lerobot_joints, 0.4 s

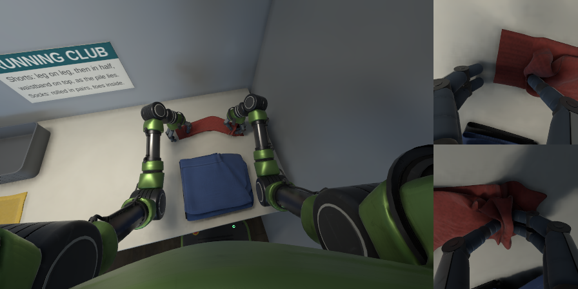R joints 0 16 93 35 -88 122, 589 -155 819, 0 0 -100, -44 -90 0, 15, tips 0 -15 142, 12 17 144, -12 17 144. L joints -3 16 93 34 -87 124, 588 127 820, 0 -1 -100, 44 -90 1, 66, tips 0 42 146, 12 -41 146, -12 -41 147. Torso joints 578. Base. Camera 99 -8 1566, 48 -5 -88, -11 -99 0
{"right_j1.pos": -0.2, "right_j2.pos": 15.8, "right_j3.pos": 93.0, "right_j4.pos": 35.2, "right_j5.pos": -88.4, "right_j6.pos": 121.8, "right_grip.pos": 12, "right_thumb_x.pos": 0.0, "right_thumb_y.pos": -15.2, "right_thumb_z.pos": 142.0, "right_index_x.pos": 11.5, "right_index_y.pos": 16.7, "right_index_z.pos": 144.0, "right_middle_x.pos": -11.5, "right_middle_y.pos": 17.2, "right_middle_z.pos": 144.1, "left_j1.pos": -3.5, "left_j2.pos": 15.9, "left_j3.pos": 92.8, "left_j4.pos": 34.4, "left_j5.pos": -86.7, "left_j6.pos": 124.4, "left_grip.pos": 52, "left_thumb_x.pos": 0.0, "left_thumb_y.pos": 42.2, "left_thumb_z.pos": 145.6, "left_index_x.pos": 11.5, "left_index_y.pos": -41.0, "left_index_z.pos": 146.2, "left_middle_x.pos": -11.5, "left_middle_y.pos": -40.7, "left_middle_z.pos": 146.6, "t1.pos": 577.8, "forward.pos": 0.0, "left.pos": 0.0, "turn_left.pos": 0.0}

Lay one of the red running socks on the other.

{"right_j1.pos": -0.2, "right_j2.pos": 15.9, "right_j3.pos": 93.0, "right_j4.pos": 35.2, "right_j5.pos": -88.5, "right_j6.pos": 121.9, "right_grip.pos": 20, "right_thumb_x.pos": 0.0, "right_thumb_y.pos": -22.5, "right_thumb_z.pos": 145.9, "right_index_x.pos": 11.5, "right_index_y.pos": 21.5, "right_index_z.pos": 146.8, "right_middle_x.pos": -11.5, "right_middle_y.pos": 22.4, "right_middle_z.pos": 147.1, "left_j1.pos": -3.8, "left_j2.pos": 16.2, "left_j3.pos": 92.6, "left_j4.pos": 34.1, "left_j5.pos": -86.7, "left_j6.pos": 124.7, "left_grip.pos": 51, "left_thumb_x.pos": 0.0, "left_thumb_y.pos": 40.4, "left_thumb_z.pos": 145.7, "left_index_x.pos": 11.5, "left_index_y.pos": -41.4, "left_index_z.pos": 146.2, "left_middle_x.pos": -11.5, "left_middle_y.pos": -41.1, "left_middle_z.pos": 146.7, "t1.pos": 577.6, "forward.pos": 0.0, "left.pos": 0.0, "turn_left.pos": 0.0}
